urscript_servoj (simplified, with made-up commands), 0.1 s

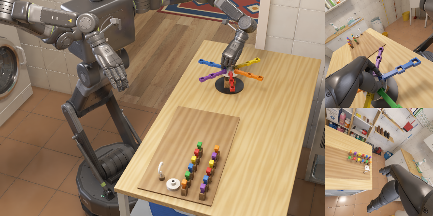R joints -14 135 31 114 106 -55 49, 431 -257 378, 0 0 -100, 100 0 0, 96, tips 15 -12 123, 21 106 124, 4 106 125, -13 107 122, -28 104 102. L joints 84 72 -98 78 132 -76 -75, 399 397 106, -20 -7 -98, -26 97 -2, 3, tips 16 -33 124, 16 -58 126, 7 -45 63, -10 -43 56, -22 -42 51. Torso joints 375. Base. Camera 1574 -1040 1352, -58 51 -63, 68 73 -3
right: servoj([-0.2372, 2.3499, 0.5369, 1.9920, 1.8558, -0.9560, 0.8612])
right: rq_move(0)
right: set_thumb([0.015, -0.012, 0.123])
right: set_index([0.021, 0.106, 0.124])
right: set_middle([0.004, 0.106, 0.125])
right: set_ring([-0.013, 0.107, 0.122])
right: set_little([-0.028, 0.104, 0.102])
left: servoj([1.4716, 1.2543, -1.7058, 1.3634, 2.3033, -1.3257, -1.3053])
left: rq_move(246)
left: set_thumb([0.016, -0.033, 0.124])
left: set_index([0.016, -0.058, 0.126])
left: set_middle([0.007, -0.045, 0.063])
left: set_ring([-0.010, -0.043, 0.056])
left: set_little([-0.022, -0.042, 0.051])
set_torso([0.375])
set_base([0.000, 0.000, 0.0000])

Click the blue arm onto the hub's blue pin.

right: servoj([-0.2402, 2.3529, 0.5386, 1.9892, 1.8573, -0.9558, 0.8609])
left: servoj([1.4428, 1.2445, -1.7101, 1.3455, 2.3081, -1.3086, -1.3315])
left: rq_move(255)
left: set_thumb([0.017, -0.052, 0.117])
left: set_index([0.019, -0.040, 0.118])
left: set_little([-0.021, -0.042, 0.050])
